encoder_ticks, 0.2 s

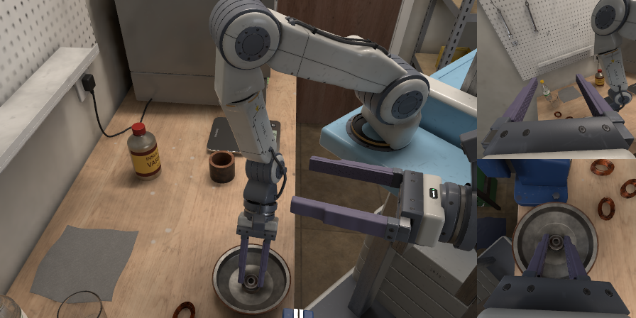R joints 22 56 140 134 43 -21, 612 -194 34, 42 35 -83, 64 -77 0, 30. L joints -9 5 145 124 68 15, 638 -61 446, 50 -86 -7, -86 -49 -17, 80. Torso joints 854. Camera 901 136 775, -46 -58 -67, -78 62 -1
2303,2688,3636,3576,2536,1808,30,1946,2104,3701,3454,2822,2214,80,854

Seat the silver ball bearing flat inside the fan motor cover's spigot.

2380,2756,3631,3511,2652,1754,0,1946,2104,3701,3454,2823,2214,80,854
